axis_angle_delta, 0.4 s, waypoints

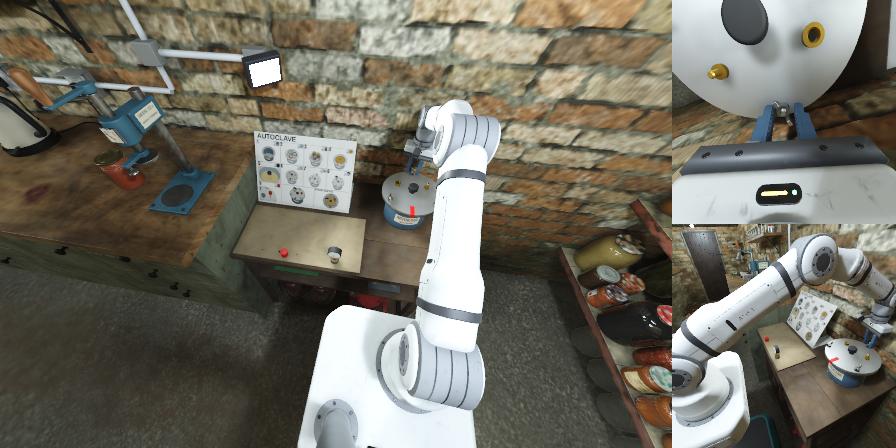R 759 2 163, -1 0 -100, 21 98 0, 27. Camera -5 165 789, 57 12 -82, 21 -98 0

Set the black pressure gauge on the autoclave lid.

position: -5.7 3.5 3.8; rotation: 0.01 -0.02 -1.00 9.7; gripper: 4.5
